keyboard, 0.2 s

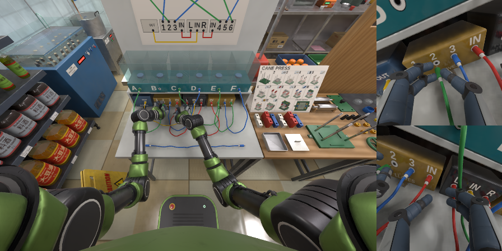R -42 626 577, -4 36 93, 90 -39 19, 26, tips 0 -22 145, 12 20 147, -12 21 146. L -172 625 604, 7 39 92, 89 39 -23, 8, tips 0 10 145, 12 -19 146, -12 -10 144. Base. Head 0 55. Camera 1503, 0 82 57, 100 0 0

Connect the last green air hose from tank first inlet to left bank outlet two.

L> w2 e1 l2 x8
